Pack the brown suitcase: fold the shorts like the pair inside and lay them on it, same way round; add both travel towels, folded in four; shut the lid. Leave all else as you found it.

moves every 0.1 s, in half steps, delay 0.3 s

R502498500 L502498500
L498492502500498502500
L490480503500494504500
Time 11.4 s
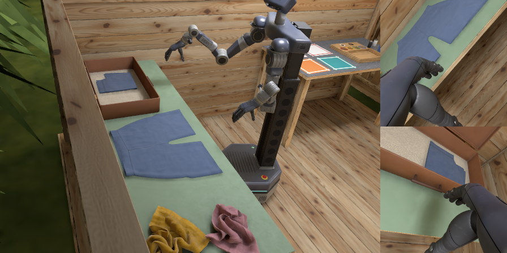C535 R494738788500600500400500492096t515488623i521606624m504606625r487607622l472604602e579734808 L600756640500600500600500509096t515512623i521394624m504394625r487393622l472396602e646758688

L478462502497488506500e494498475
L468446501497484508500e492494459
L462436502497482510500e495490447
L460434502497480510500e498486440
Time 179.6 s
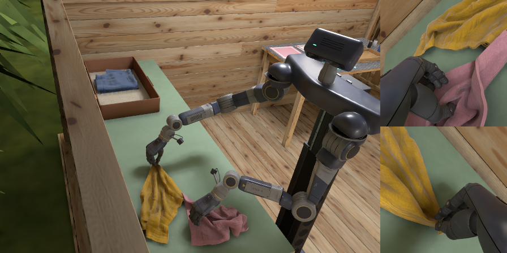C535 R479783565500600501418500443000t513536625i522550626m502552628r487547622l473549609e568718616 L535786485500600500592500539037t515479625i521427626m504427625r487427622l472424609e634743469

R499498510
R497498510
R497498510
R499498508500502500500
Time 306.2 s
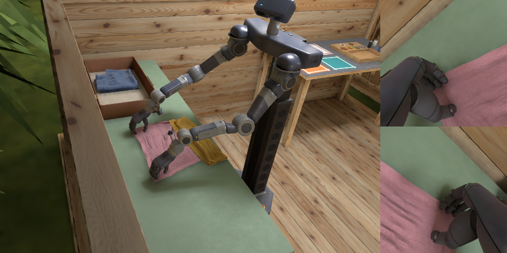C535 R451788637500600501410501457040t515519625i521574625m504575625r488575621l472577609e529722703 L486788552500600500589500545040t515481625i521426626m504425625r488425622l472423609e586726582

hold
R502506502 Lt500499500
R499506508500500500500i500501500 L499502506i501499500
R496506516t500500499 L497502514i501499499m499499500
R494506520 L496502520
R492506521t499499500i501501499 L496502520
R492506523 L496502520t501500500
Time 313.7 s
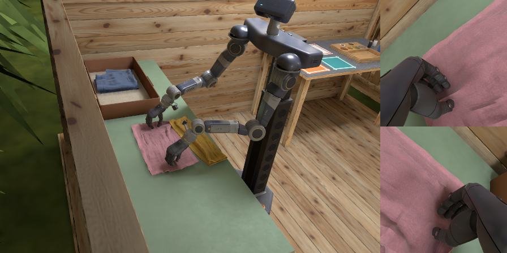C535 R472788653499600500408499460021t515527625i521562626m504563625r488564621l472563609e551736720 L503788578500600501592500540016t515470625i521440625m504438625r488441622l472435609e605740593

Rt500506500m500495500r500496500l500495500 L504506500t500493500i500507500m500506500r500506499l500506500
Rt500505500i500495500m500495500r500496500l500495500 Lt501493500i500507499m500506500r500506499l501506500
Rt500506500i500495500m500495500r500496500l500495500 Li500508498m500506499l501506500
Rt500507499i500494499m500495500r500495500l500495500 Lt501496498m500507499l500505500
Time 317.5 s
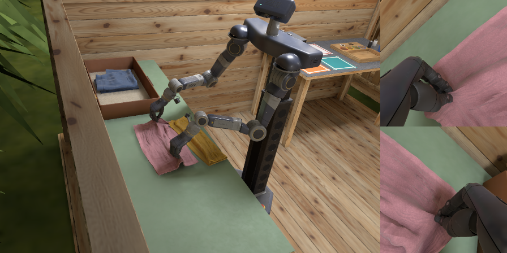C535 R475776654500600500408500460000t514548622i522547624m503552626r488547622l472549609e552737721 L506776579500600500592500540000t515462625i522448626m506449626r488453621l472451610e607741593

R517464508e497494512 L521466508
R519466508500498500500 L523468510500498500500
R521468508 L525468508
R522470506500498500500 L525468508
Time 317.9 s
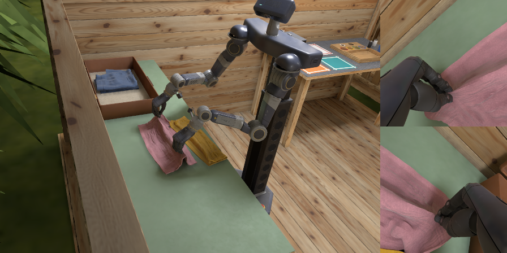C535 R478769655500600500409500459000t514548622i522547624m503552626r488547622l472549609e553737722 L509769580500600500591500541000t515462625i522448626m506449626r488453621l472451610e608742593

R522470506 L525470508500498500500
R521472508500498500500 L527472511
R521474510 L527472513
R523474510500498500500 L527474511500498498500
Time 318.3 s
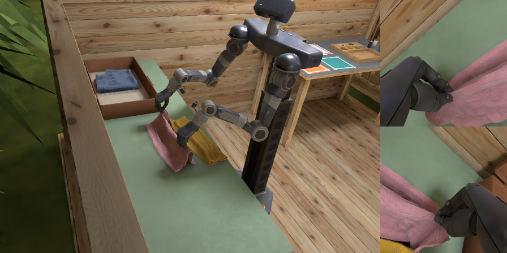C535 R482762657500600500409500458000t514548622i522547624m503552626r488547622l472549609e554737724 L514762582500600499591500542000t515462625i522448626m506449626r488453621l472451610e610742595

R523476508 L527476511
R523478508 L529478513
R523480510500498498500 L531478513
R525480510 L533478513500498500500
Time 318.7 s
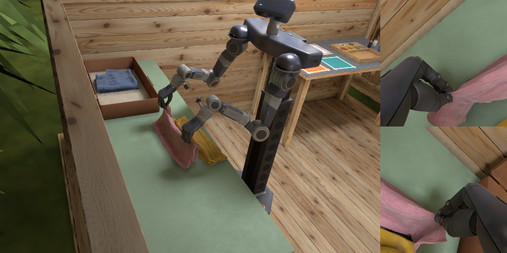C535 R486756659500600500410500457000t514548622i522547624m503552626r488547622l472549609e556737725 L520756584500600500590500544000t515462625i522448626m506449626r488453621l472451610e612743596

R525482508500498500500 L533480511
R520486506 L527486509
R514490505e499498506 L518490506
L510496503
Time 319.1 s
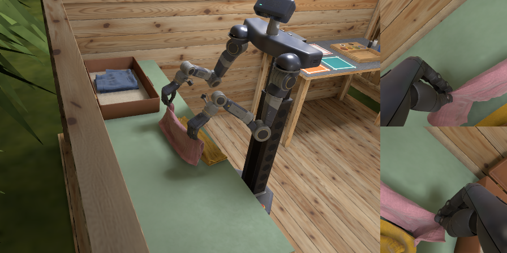C535 R491752661500600500410500456000t514548622i522547624m503552626r488547622l472549609e559738725 L527751587500600500590500544000t515462625i522448626m506449625r488453621l472451610e614744597

hold
hold
R504498500
hold
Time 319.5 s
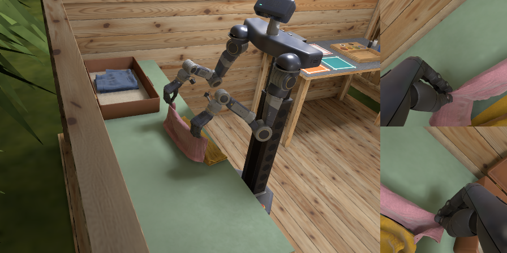C535 R493750662500600500411500455000t514548622i522547624m503552626r488547622l472549609e560738726 L530750588500600500590500544000t515462625i522448626m506449626r488453621l472451610e616744598

hold
hold
hold
hold
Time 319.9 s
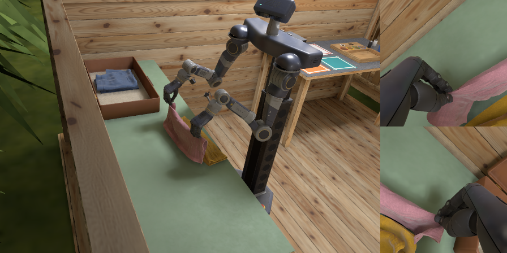C535 R493750662500600500411500455000t514548622i522547624m503552626r488547622l472549609e560738726 L530750588501600500590500544000t515462625i522448626m506449626r488453621l472451610e616744598

hold
hold
hold
hold
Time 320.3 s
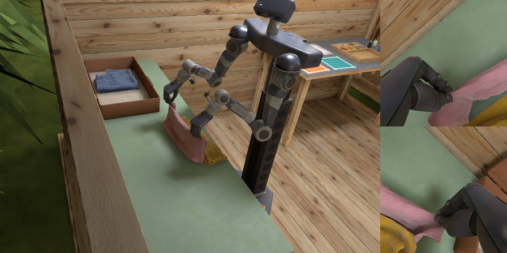C535 R493750662500600500411500455000t514548622i522547624m503552626r488547622l472549609e560738726 L530750588501600500590500544000t515462625i522448626m506449626r488453621l472451610e616744598

hold
hold
hold
hold
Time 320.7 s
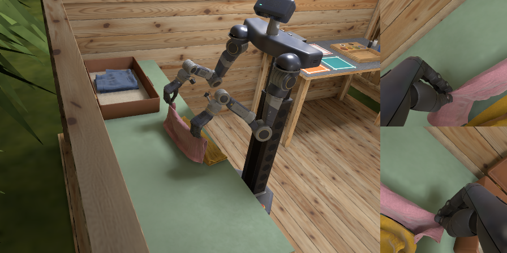C535 R493750662500600500411500455000t514548622i522547624m503552626r488547622l472549609e560738726 L530750588501600500590500544000t515462625i522448626m506449626r488453621l472451610e616744598

R502498500 L504496500
R502496500 L506494499
R504492502 L506492497
R504490502 L507490495
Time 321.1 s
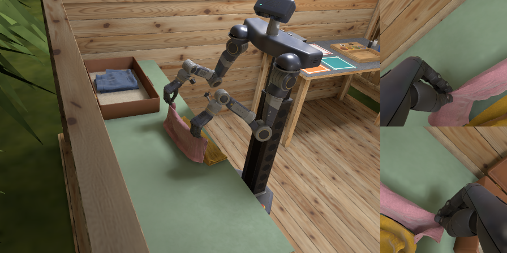C535 R493750662500600500411500455000t514548622i522547624m503552626r488547622l472549609e560738726 L530749588501600500590500544000t515462625i522448626m506449626r488453621l472451610e616744598

R504488502 L509488495500498500500
R504488502 L509488495
R504490502 L509488495
R504490502 L509488495502500502500
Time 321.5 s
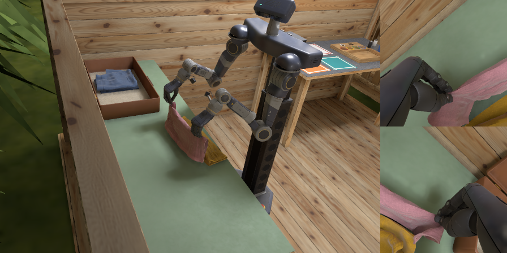C535 R494749662500600500411500455000t514548622i522547624m503552626r488547622l472549609e559738726 L531748587501600500590500545000t515462625i522448626m506449626r488453621l472451610e616744598

R502492502502500500500 L506490497
R502494502 L504494498500500500500
L504496498
hold
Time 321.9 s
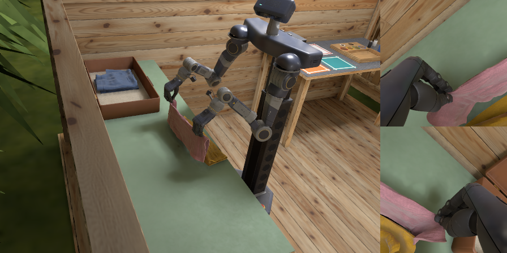C535 R494747663500600500411500455000t514548622i522547624m503552626r488547622l472549609e558737726 L532746586499600500589500545000t515462625i522448626m506449626r488453621l472451610e616744598

hold
hold
hold
hold
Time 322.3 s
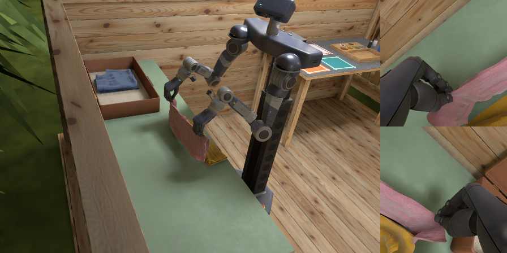C535 R494747663500600501411501455000t514548622i522547624m503552626r488547622l472549609e557737727 L532745586500600500589500545000t515462625i522448626m506449626r488453621l472451610e615744597

hold
hold
hold
hold
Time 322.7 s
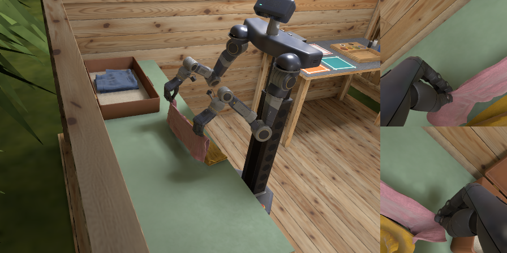C535 R494746663500600501411501455000t514548622i522547624m503552626r488547622l472549609e557737727 L532745586500600500589500545000t515462625i522448626m506449626r488453621l472451610e615744597

hold
hold
hold
hold
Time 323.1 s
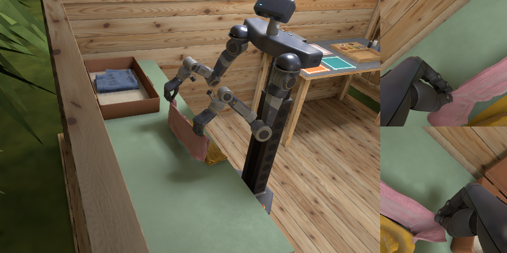C535 R494747663500600501411501455000t514548622i522547624m503552626r488547622l472549609e557737727 L532745586500600500589500545000t515462625i522448626m506449626r488453621l472451610e615744597

hold
hold
hold
hold
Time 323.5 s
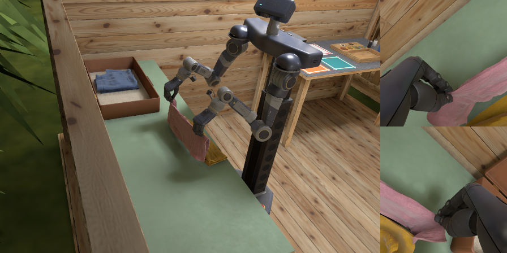C535 R494747663500600501411501455000t514548622i522547624m503552626r488547622l472549609e557737727 L532745586500600500589500545000t515462625i522448626m506449626r488453621l472451610e615744597

hold
hold
hold
hold
hold
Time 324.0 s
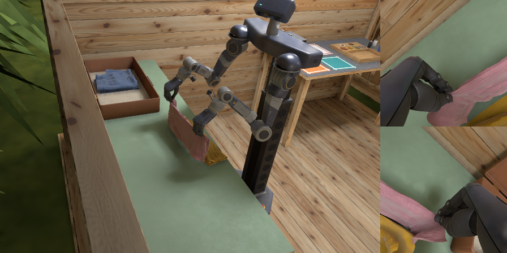C535 R494747663500600501411501455000t514548622i522547624m503552626r488547622l472549609e557737727 L532745586500600500589500545000t515462625i522448626m506449626r488453621l472451610e615744597

R504504500 L500506498500500498500
R506510503500500498500 L500514498500500496500
R506518503503500494500 L498522498503500494500
R506524503503500492500 L494528495503500494500
R502526500503500492500 L491530493503500494500
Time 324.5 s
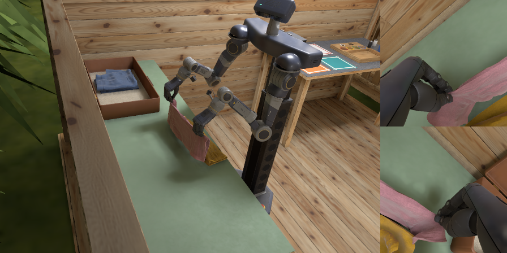C535 R494747663501600501411501455000t514548622i522547624m503552626r488547622l472549609e558738726 L532746586501600500589499545000t515462625i522448626m506449625r488453621l472451610e615744597

R496524498503500494500 L491528493505500492500
R488522495503500494500 L485524492505500492500
R485522492505500494500 L481524490503502494500
R479522490505502494500 L479522490503502494500
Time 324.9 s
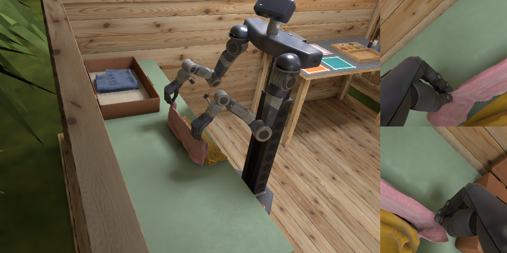C535 R495752663505600502411506455000t514548622i522547624m503552626r488547622l472549609e559738726 L531752585505600502589494545000t515462625i522448626m506449625r488453621l472451610e615744597

R475520488503502494500 L477520488503500494500
R473520487503500494500 L475520490503500494500
R473520487503500494500e464482498 L473522489503500494500
R473520487503500494500 L473520487503500494500
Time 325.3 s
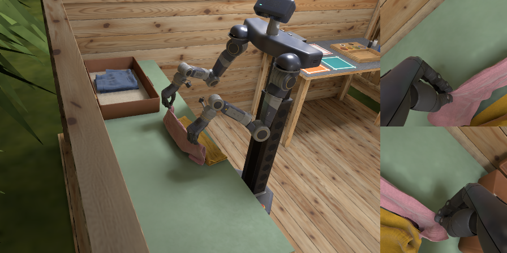C535 R491757661510599505411511456000t514548622i522547624m503552626r488547622l472549609e555736725 L527757583511599505589488544000t515462625i522448626m506449625r488453621l472451610e612743595

R473520489503502494500 L475520488503502494500
R473520489503502494500 L475520490505502494500
R475520488503500494500 L477522488505500494500
R479522490503500494500 L477522488502500496500
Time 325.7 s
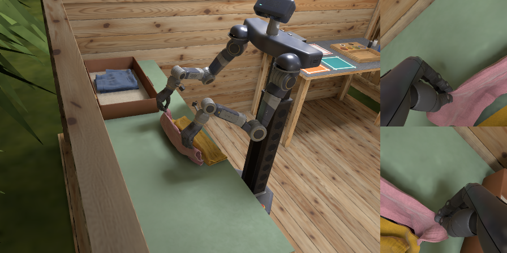C535 R484763658516598508412518456000t514548622i522547624m503552626r488547622l472549609e545732723 L520763580516598507588482544000t515462625i522448626m506449625r488453621l472451610e605740592

R479522490503500494500 L477522490502500496500
R479522490502500496500 L479520490503500494500
R479522490502500496500 L479522488503500494500
R479522490503500494500 L477522488503500494500
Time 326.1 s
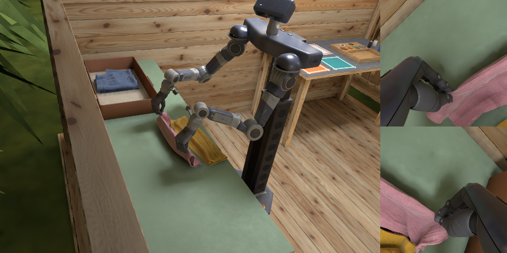C535 R479768656521597510413523457000t513548622i522546624m503552626r488547622l472549609e540729720 L514768578521597510588477542000t515462625i522448626m506449625r488453621l472451610e599737590

R477520490503500494500 L477522490503500494500
R479522490503500494500 L479522490503500494500
R481522490503500494500 L479522490503500494500
R481522492503500494500 L481522490503500494500
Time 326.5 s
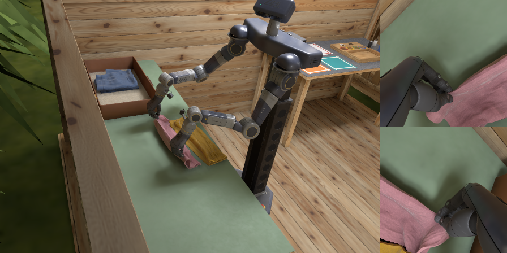C535 R474772654525596512414527458000t513548622i522546624m503552626r488547622l472549609e536727717 L509773576525596512586472542000t515462625i522448626m506449625r488453621l472451610e595735588

R481524492505500494500 L481524490503500494500
R481526492 L481526490502500496500
R483526492502500496500 L483524492502500496500
R488520495t509534477 L488520495502500496500
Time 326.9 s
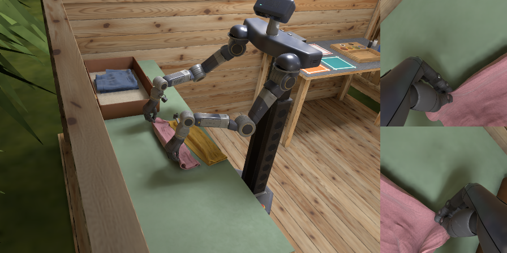C535 R469779652530594514415534459000t513549622i522546624m503552626r488547622l472549609e530722710 L504779574530594514585466541000t515462625i522448626m506449625r488453621l472451610e587729587

R494512495500500498500i496478487 L494512497
L500506498
R502500500 L502500500500500500500
Rt508532477
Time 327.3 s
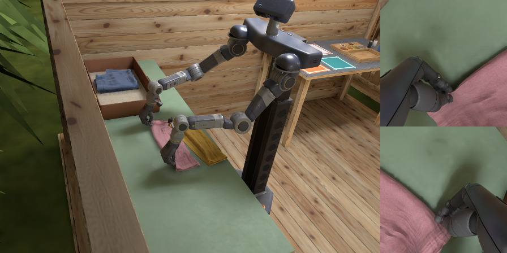C535 R465783650533593516416537459000t513552620i522545624m503550626r488547622l472549609e528720706 L500784572533593516584463540000t515462625i522448626m506449625r488453621l472451610e583726586

L502498500
R502498500
hold
hold
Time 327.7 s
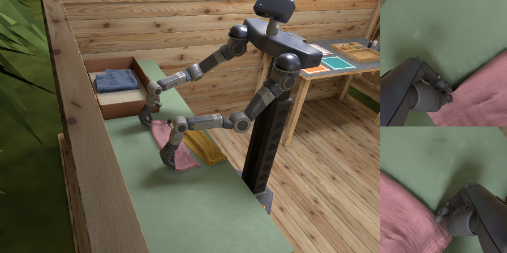C535 R465784650533593516417537459000t513552620i522546624m503551626r488547622l472549609e527720705 L500784572534593516583463540000t515462625i522448626m506449625r488453621l472451610e582725586

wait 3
Rt503506497i499496498m501496497r500504500l500504500
Rt502503498i500498499m501496498
Rt502502498i500498499m501497498
Rt505524486i498482492m502489495r500497500l500497500
Rt507534476i496478488m502486492
Rt506527482i498482491m502490494r499500501l499500501 Lt505457476i497523488m499509494r499497501l499497500
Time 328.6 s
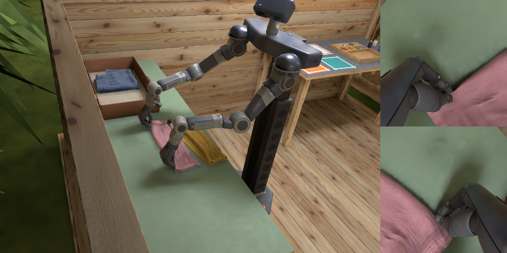C535 R465784650533593516417537459000t513550621i522548625m503551626r488550621l472552609e527720705 L500784572534593516583463540000t515462625i522448626m506449625r488453621l472451610e582725586

Rt504503496i501502499m500506499r500509501l497512502 Lt502483492i499503498m498494499r499485502l498488501
Rt502475503i502525503m499519501r500525501l499522501 Lt500513499i499483500m498483500r499475501l499476501
Rt501465504i503531503m499522501r500526500l501523499 Lt500523500i499479500m499480501r500475500l501476500
Rt502468504i503528503m500516500l502514499 Lt500527500i499478498m500481500r501485499
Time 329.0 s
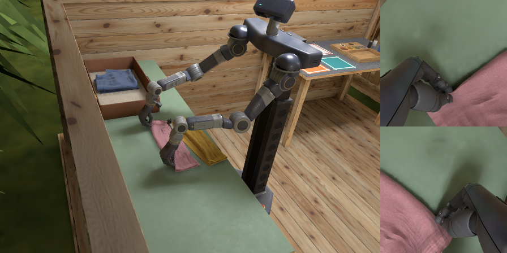C535 R465784650533593516417537459000t512550620i520546624m504552626r487549622l472551610e527720705 L500784572534593516583463540000t515462625i522448626m505449625r487451622l472449610e582725586

Ri500512500m500509500r500508499l501508499 Lt500514500i500488499m500489500r501493499l502492498
Ri499503499m500504499l501505499 Lt500503499i500496499l501497499
Rt501499500l501503499 Lt500498500
Rt501500501
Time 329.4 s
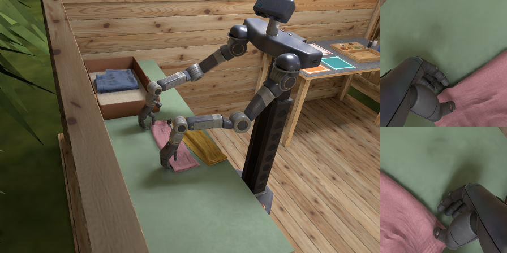C535 R465784650533593516417537459037t513521624i523574627m503573626r487575622l471574610e527720705 L500784572534593516583463540037t515480625i521428626m504428625r487426622l472424610e582725586

Ri499500500
Ri499500499m501500500
hold
hold
hold
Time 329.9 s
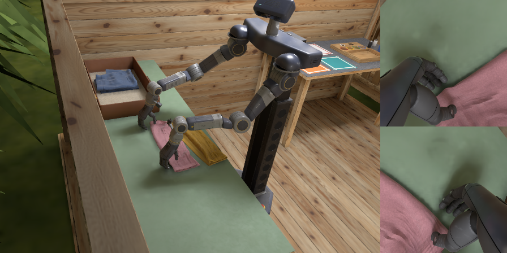C535 R465784650533593516417537459045t514517624i521576626m504577625r487577622l473579609e527720705 L500784572534593516583463540044t515483624i521423625m504423625r487423622l473421609e582725586

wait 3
R500484500500500502500 L500484500500500502500
R498468500498502504500 L498470498497500506500
R498458500497502508500e496494516 L498460498495500510500
R500458500497500512500e500498520 L502458500495500512500
R504470502495496512500 L506470505495500512500
